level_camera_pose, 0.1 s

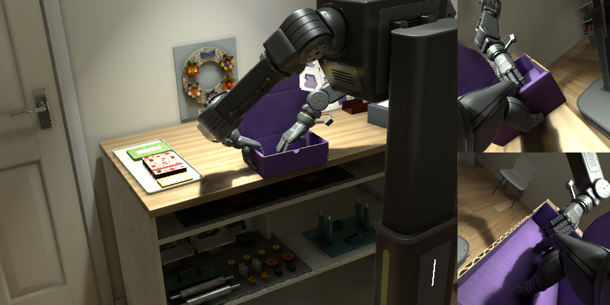R 169 743 1639, 0 100 1, -91 0 -40, 69, tips 12 0 106, 17 80 106, 3 83 105, -10 83 102, -23 83 89. L 40 739 1579, 19 98 -8, -92 15 -37, 4, tips 16 -32 103, 18 -49 104, 3 -49 104, -10 -50 101, -23 -51 92. Base. Camera 1597, -3 40 92, 100 7 0
R542686660500600501409500460069t500500500i500500500m500500500r500500500l500500500 L510685645519598492408515463004t500500500i500500500m500500500r500500500l500500500 B500500500

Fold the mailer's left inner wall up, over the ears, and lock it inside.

R542686660500600501409500460070t501499500i501501500m500499501r500499500l500501499 L510685645519598492408515463001t499485494i499507498m500503499
